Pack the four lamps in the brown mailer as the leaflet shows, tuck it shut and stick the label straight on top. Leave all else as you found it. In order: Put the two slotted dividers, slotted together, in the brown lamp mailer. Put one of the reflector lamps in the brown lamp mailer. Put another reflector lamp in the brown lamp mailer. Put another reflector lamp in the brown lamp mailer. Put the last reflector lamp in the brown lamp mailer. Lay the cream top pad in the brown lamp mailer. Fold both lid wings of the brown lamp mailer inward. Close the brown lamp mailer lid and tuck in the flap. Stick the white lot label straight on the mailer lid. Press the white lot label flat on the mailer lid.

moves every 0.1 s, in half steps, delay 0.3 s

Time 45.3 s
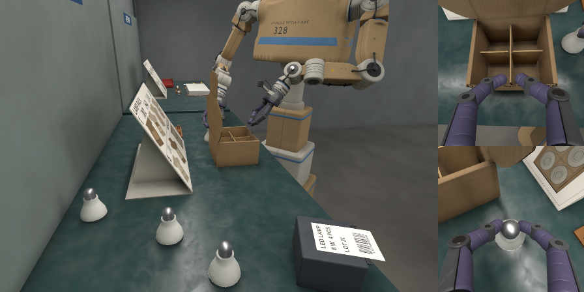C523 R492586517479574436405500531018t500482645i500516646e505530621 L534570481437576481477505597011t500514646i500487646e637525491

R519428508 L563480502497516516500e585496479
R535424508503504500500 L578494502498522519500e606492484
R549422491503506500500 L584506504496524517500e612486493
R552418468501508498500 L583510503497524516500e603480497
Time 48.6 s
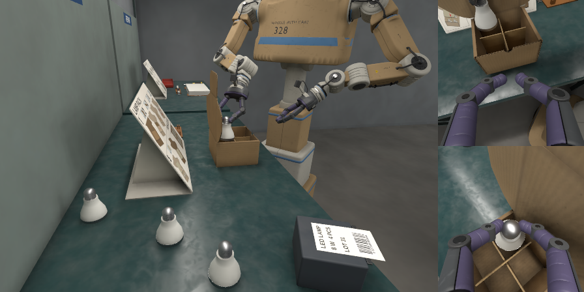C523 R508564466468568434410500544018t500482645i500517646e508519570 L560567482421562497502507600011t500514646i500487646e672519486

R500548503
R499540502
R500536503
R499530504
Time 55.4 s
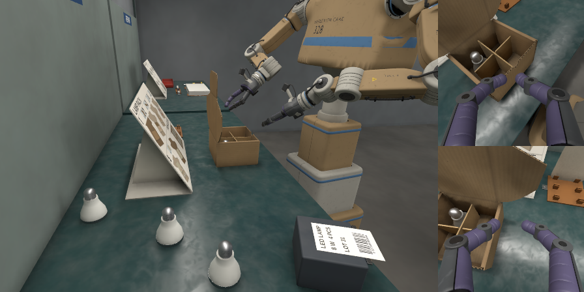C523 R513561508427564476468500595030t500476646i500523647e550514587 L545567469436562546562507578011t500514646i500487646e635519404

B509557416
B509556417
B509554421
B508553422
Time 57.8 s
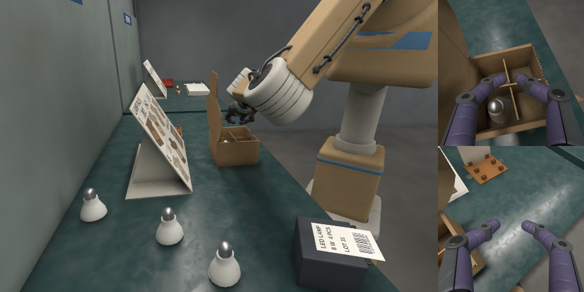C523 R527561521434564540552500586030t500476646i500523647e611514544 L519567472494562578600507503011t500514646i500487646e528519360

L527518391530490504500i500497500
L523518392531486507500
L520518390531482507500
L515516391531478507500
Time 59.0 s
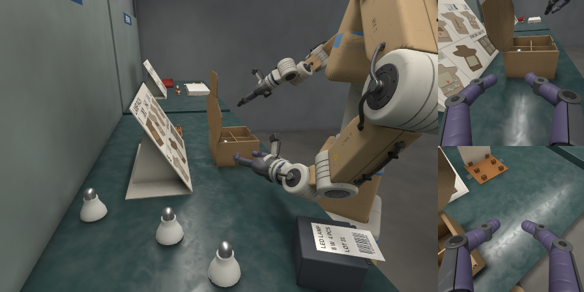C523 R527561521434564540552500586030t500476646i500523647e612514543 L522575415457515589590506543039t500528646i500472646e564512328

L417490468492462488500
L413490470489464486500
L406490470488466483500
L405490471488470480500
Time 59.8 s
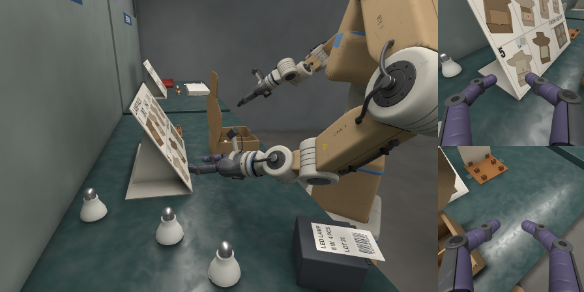C523 R527561521434564540552500586030t500476646i500523647e612514543 L487574398422530555558501582039t500528646i500472646e563512328

L402494459489482473500e421466505
L403494454487484471500e423470512
L403494451487484471500e437490526
L407494450490486471500e446512544
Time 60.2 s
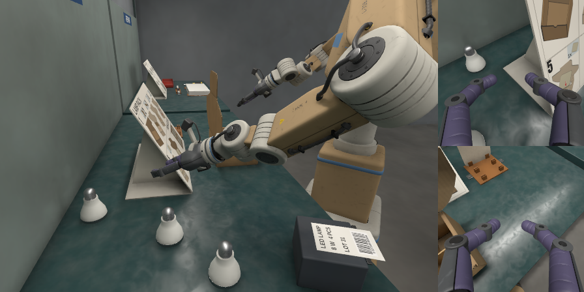C523 R527561521434564540552500586030t500476646i500523647e612514543 L464574391422550537543500590039t500528646i500472646e549508328

L426496458492490472500e451520553
L446496468495494478500e455518551
L473496486497496487500e471510533
hold
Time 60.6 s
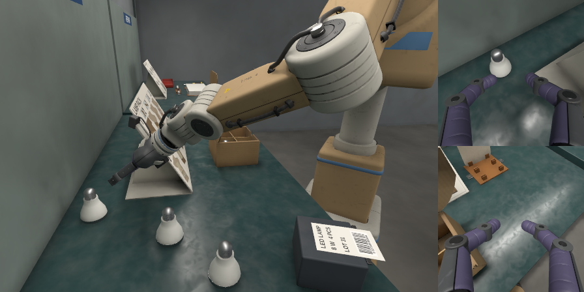C523 R527561521434564540552500586030t500476646i500523647e612514544 L443574380429567524532500595039t500528646i500472646e536505333

hold
hold
hold
hold
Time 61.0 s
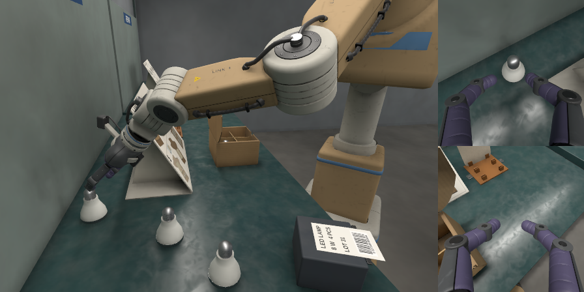C523 R527561521434564540552500586030t500476646i500523647e612514544 L435574376436574520529499596039t500528646i500472646e531508340

hold
L504496501
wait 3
L491508505t500502500i500498500
L477522512
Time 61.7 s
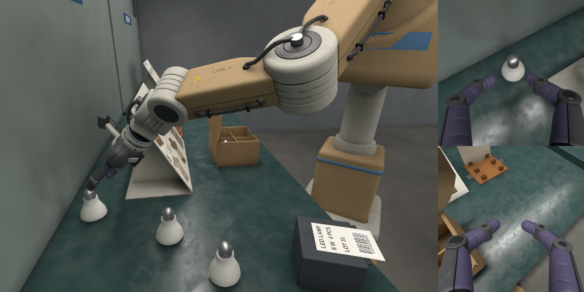C523 R527561521434564540552500586030t500476646i500523647e612514544 L435574376436574520529500596039t500528646i500472646e531508340

L470528514
L473526514
L477524512
L480522509
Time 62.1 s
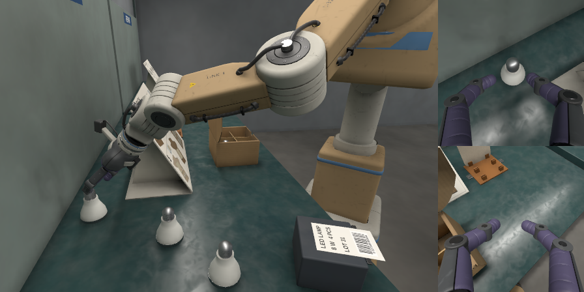C523 R527561521434564540552500586030t500476646i500523647e612514544 L432578378436574520529499596042t500530646i500471646e528509344

L481520508
L485516506
L493508505
hold
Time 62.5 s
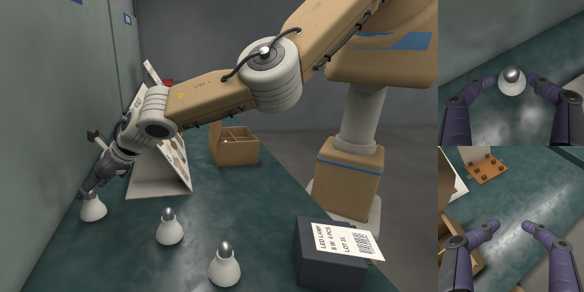C523 R527561521434564540552500586030t500476646i500523647e612514544 L426584380436574520529499596043t500530646i500470646e523511353

hold
hold
L503496500
Lt500495500i500505500
hold
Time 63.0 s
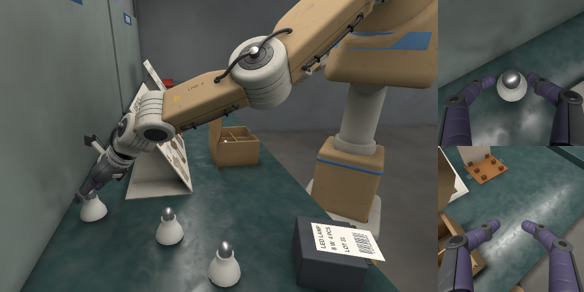C523 R527561521434564540552500586030t500476646i500523647e611514544 L424586381436574520529500596043t500530646i500470646e520511358

Lt500495500
Lt500495500i500504500
Lt500495500i500504500
Lt500495500i500504500
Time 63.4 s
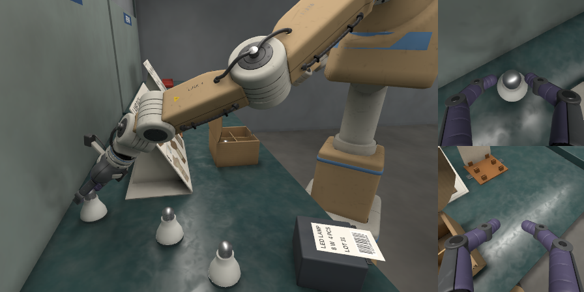C523 R527561521434564540552500586030t500476646i500523647e612514544 L424586381436574520529500596036t500526646i500474646e520511359

Lt500495500i500504500
Lt500500499i500504500
Li500504500
Lt500494498i500507498
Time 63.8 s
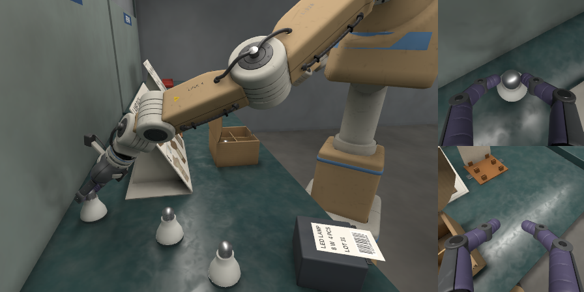C523 R527561521434564540552500586030t500476646i500523647e612514544 L424586381436574520529500596026t500521646i500478646e520511359

Lt500486496i500513495
Lt500482494i500520492
Li500521491
Li500522491
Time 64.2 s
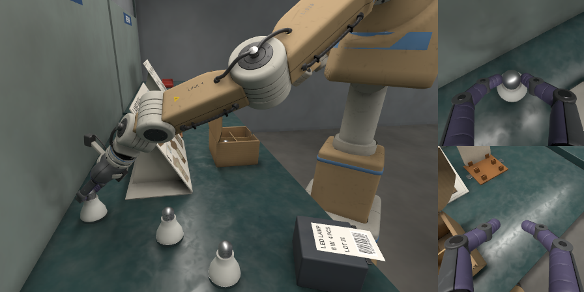C523 R527561521434564540552500586030t500476646i500523647e611514544 L424586380436574520529500596023t500520646i500481646e520511359

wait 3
L504494501
hold
hold
L506468499
L508442499
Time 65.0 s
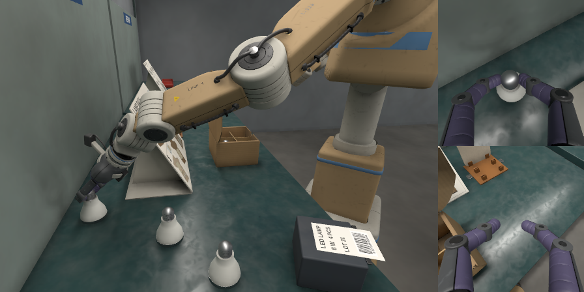C523 R527561521434564540552500586030t500476646i500523647e611514544 L424586381436574520529500596020t500517645i500481646e520511358

L528432497500506500500
L552432496500512500500
L577442498502520501500e546472416
L594460502502528501500
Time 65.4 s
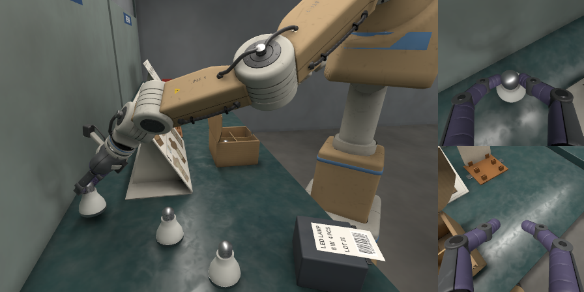C523 R527561521434564540552500586030t500476646i500523647e611514544 L425579380436574520529500596020t500517645i500481646e522510354

L606476509502534501500
L609486515500536500500
L607496518501538498500
L603502520503538500500
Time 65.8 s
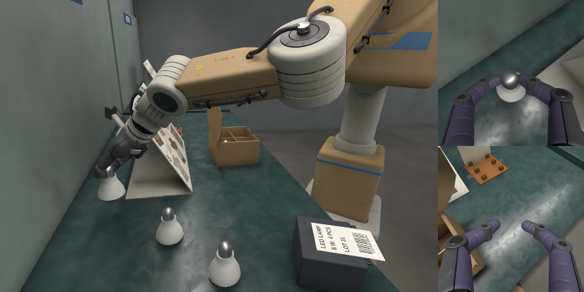C523 R527561521434564540552500586030t500476646i500523647e612514544 L441569380439574529544500590020t500517645i500481646e531505337

L602506521502538501500
L599506519502534501500
L585502516501528498500e526474477
L565498509501520498500e515476484
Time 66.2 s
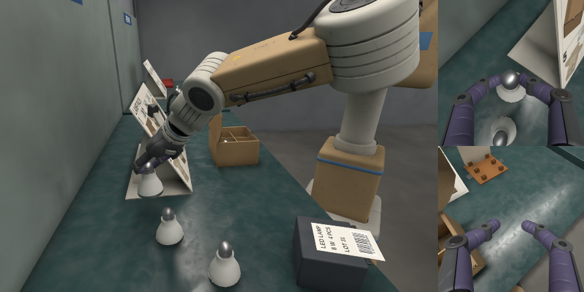C523 R527561521434564540552500586030t500476646i500523647e612514544 L463569384449573545566500575020t500517645i500481646e542497324

L535496505
L512496502500504500500
hold
hold
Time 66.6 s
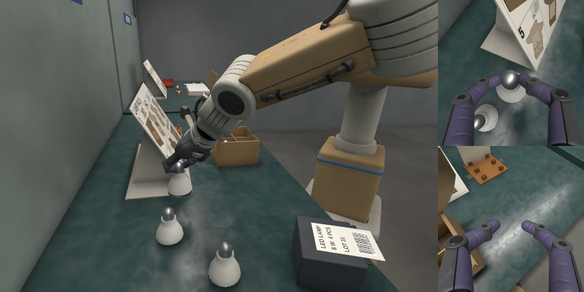C523 R527561521434564540552500586030t500476646i500523647e612514544 L479570387458573553578500562020t500517645i500481646e548492319

hold
hold
Lt500486495i500523490
L503498500
hold
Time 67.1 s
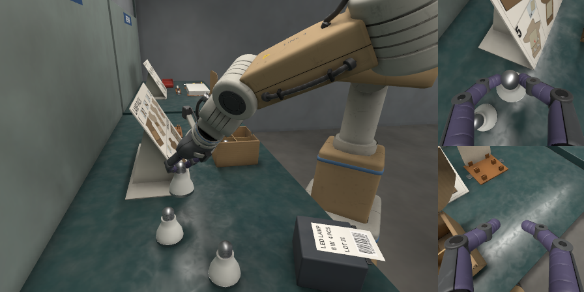C523 R527561521434564540552500586030t500476646i500523647e612514544 L480570387458573554579500561020t500517645i500481646e548492319

hold
hold
B497500498
B488498492
B475494483
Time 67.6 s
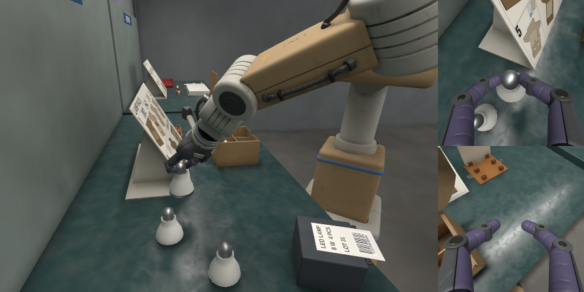C523 R527561521434564540552500586030t500476646i500523647e612514544 L480570387458573554579500561020t500517646i500481646e548492319

B462492475
B451490468
B444489464
B440488461
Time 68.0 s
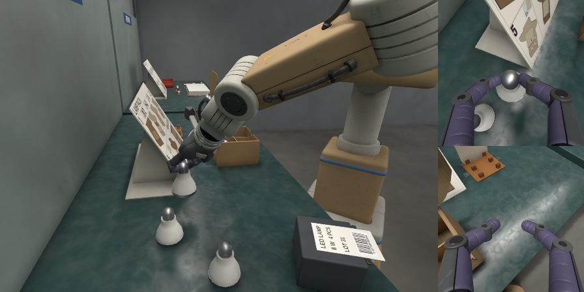C523 R533561521436565541554500584030t500476646i500523647e619513542 L482571388460574555580500559020t500517646i500481646e551492319

B439488460
B441489461
B445490464
B455491470
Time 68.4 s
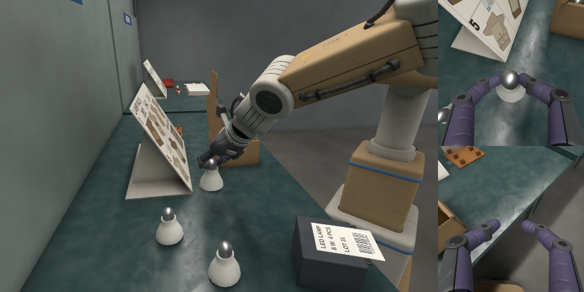C523 R565560520440564548562500578030t500476646i500523647e652513532 L501570393466573559586500551020t500517646i500481646e560492317

B466492477
B479495486
hold
hold
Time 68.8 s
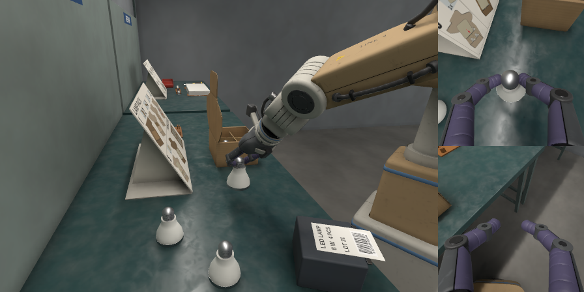C523 R595560515445564554570500571030t500476646i500523647e682514518 L518570396472573562591500541020t500517646i500481646e568492315

hold
hold
hold
hold
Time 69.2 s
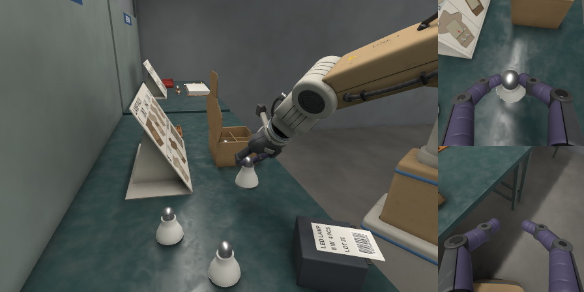C523 R602561514447564555572500570030t500476646i500523647e690514514 L522570397473573562592500539020t500517646i500481646e571492314

hold
hold
L500492526506496502500
L498486556511490506500
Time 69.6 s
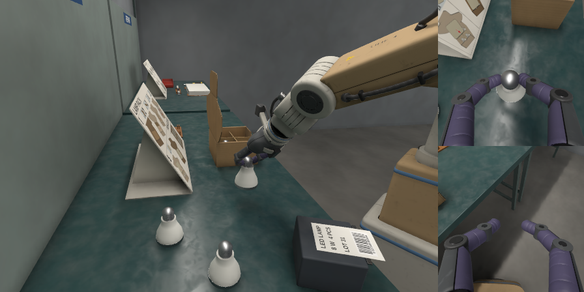C523 R602561514447564555572500570030t500476646i500523647e690514515 L522570397473573563592500539020t500517646i500481646e571492314

L498480581512484507500
L501474594512480507500
L503468601512480507500
L503464603511480506500
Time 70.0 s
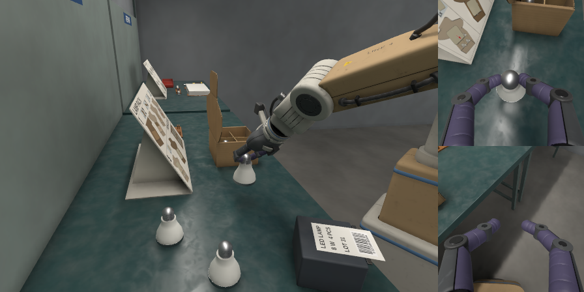C523 R602561514447564555572500570030t500476646i500523647e690514515 L521569403470571564591500542020t500517646i500481646e571496316

L502464602506478505500
L500464601505478504500
L496464606503480503500
L493466603500482500500
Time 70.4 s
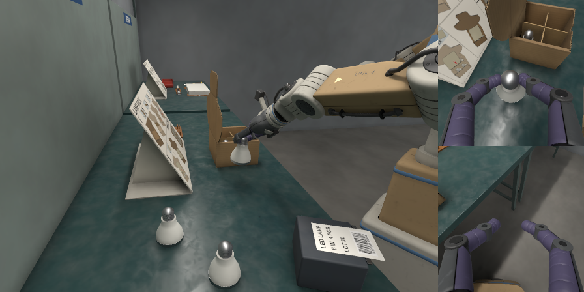C523 R602561514447564555572500570030t500476646i500523647e689514515 L521564424457564564583500555020t500517646i500481646e573510326

L486472602497482497500e481532621
L482478601495482496500e476514625
L473484602495484493500e475500629
L464492597494486492500e475486629
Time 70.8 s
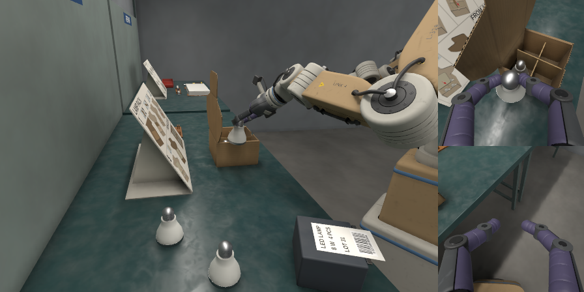C523 R602561514447564555572500570030t500476646i500523647e689514515 L519557446447562558574500567020t500517646i500481646e572524348

L455502593492490491500e476472627
L450512583490492490500e479458620
L455514564492496491500e482454601
L462514544494498492500e485456578
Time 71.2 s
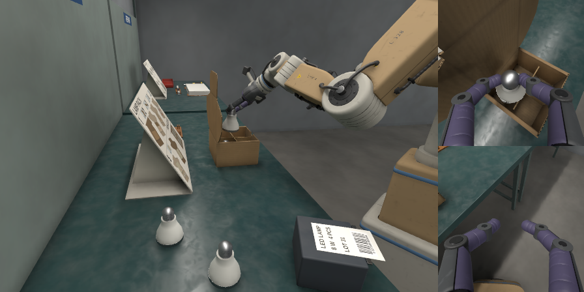C523 R602561514447564555572500570030t500476646i500523647e689514515 L513555467444567549566500575020t500517646i500481646e567524375

L480508518497498495500
L495502503
hold
L501498496
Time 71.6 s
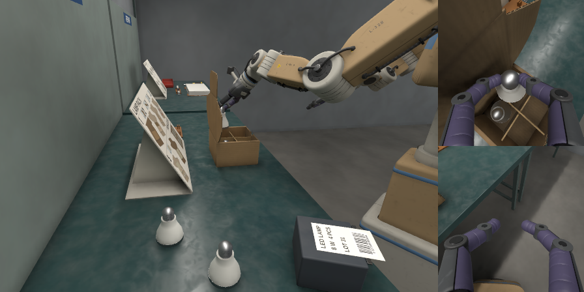C523 R602561515447564555572500570030t500476646i500523647e689513515 L503558482447574542563501578020t500517646i500481646e564516396

hold
hold
L501498496
L499498494
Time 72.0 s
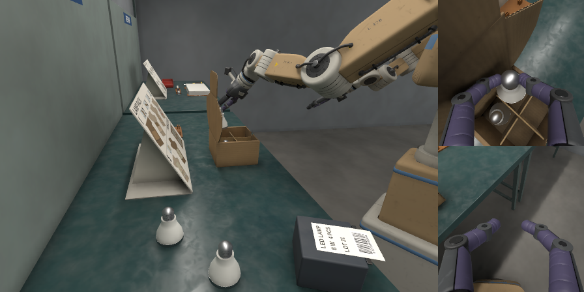C523 R602561514447564555572500570030t500476646i500523647e689513515 L503559483448574541562500578020t500517646i500481646e564514398

hold
hold
hold
L508500499506502508500
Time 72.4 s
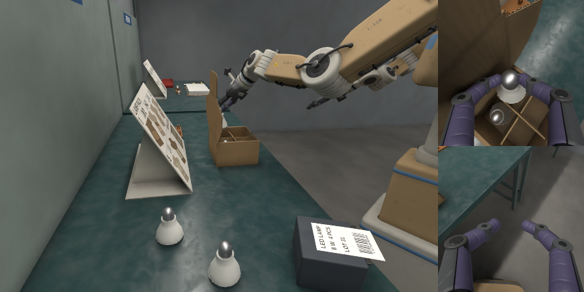C523 R602561515447564555572500570030t500476646i500523647e689513515 L502559483448574541562500578020t500517646i500481646e564515397

L515504497511502514500
L518514497511502514500
L515520497510502513500
L511532499
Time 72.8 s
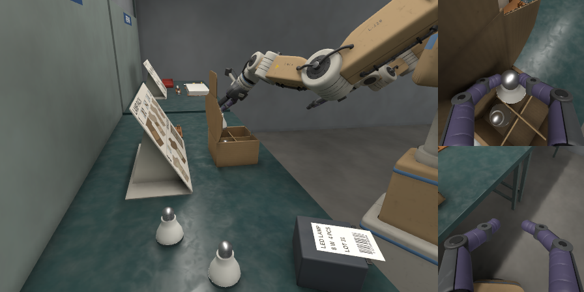C523 R602561515447564555572500570030t500476646i500523647e689513515 L503559483446571544563500578020t500517646i500481646e564515396

L506542499
L503548500
L504546498
L504548498
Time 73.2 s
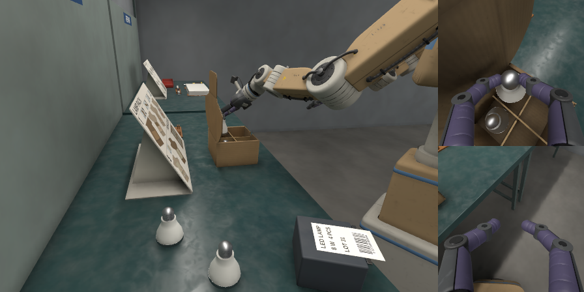C523 R602561514447564555572500570030t500476646i500523647e689513515 L505565483441565548564500577020t500517646i500481646e566519391

L506546499
L506542499
L504534498
L503530497
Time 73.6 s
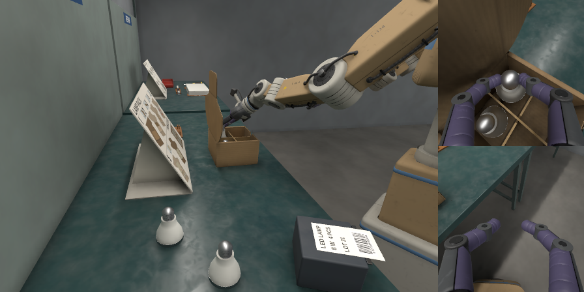C523 R602561514447564555572500570030t500476646i500523647e689513515 L505577483441565548564500577020t500517646i500481646e568520395

L504526498
L504514498
L505510494
hold
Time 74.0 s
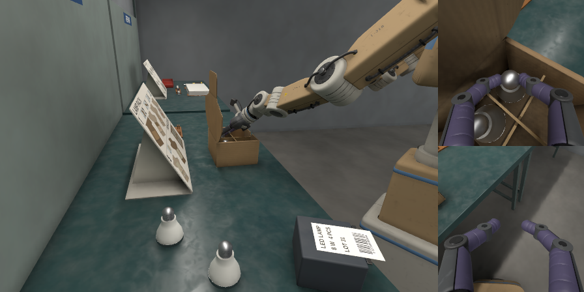C523 R602561514447564555572500570030t500476646i500523647e689513515 L505584483441565549564500577020t500517646i500481646e571519400

hold
L503496497500500500500
hold
hold
hold
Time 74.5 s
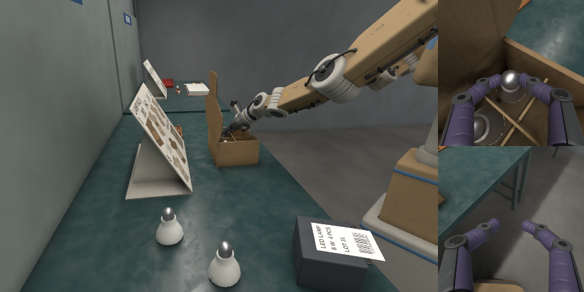C523 R602561515447564555572500570030t500476646i500523647e689514515 L505585484441564549564501577020t500517646i500481646e571518402

hold
L503494497
hold
hold
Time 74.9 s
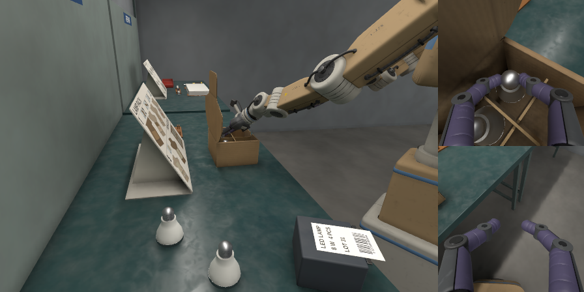C523 R602561514447564555572500570030t500476646i500523647e689513515 L505585484441564548564501577020t500517646i500481646e571518402

hold
Lt500489496i500519492
Lt500496499i500507498
Lt500501500i500499500
Lt500503500i500497500
Lt500503500i500497500
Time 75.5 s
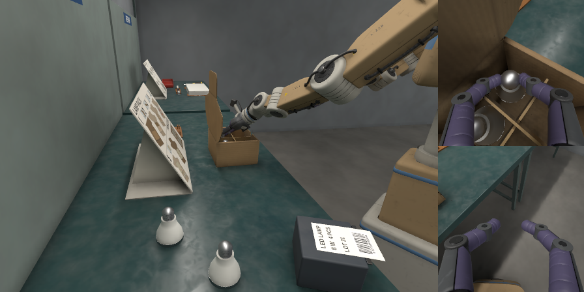C523 R602561514447564555572500570030t500476646i500523647e689513515 L505585484441564548564501577020t500518646i500481646e571519401

L504496498
Lt500502500i500499500
Lt500502500
hold
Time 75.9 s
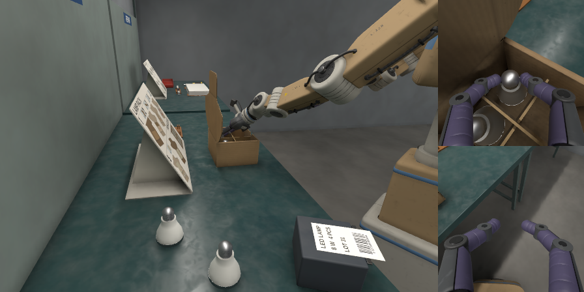C523 R602561514447564555572500570030t500476646i500523647e689513515 L505585484441564549564501577026t500521646i500478646e571519401

hold
L503494497
L505484494
L509470489501500498500
